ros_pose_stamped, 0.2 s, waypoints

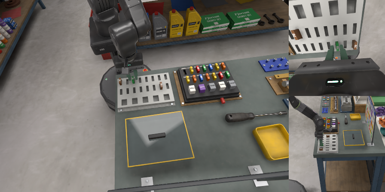R 486 74 45, 0 0 -100, -12 -99 0, 19. Base. Camera 926 81 588, -52 3 -86, 21 97 -9
pose: {position: {x: 0.4862, y: 0.0735, z: 0.0445}, orientation: {x: 0.998, y: -0.060, z: 0.000, w: 0.000}}
gripper: {position: 0.0187}
base: {forward: 0.0000, left: 0.0000, turn_left: 0.000}

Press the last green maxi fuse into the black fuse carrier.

pose: {position: {x: 0.4863, y: 0.0735, z: 0.0348}, orientation: {x: 0.998, y: -0.059, z: -0.002, w: 0.000}}
base: {forward: 0.0007, left: 0.0006, turn_left: 0.000}
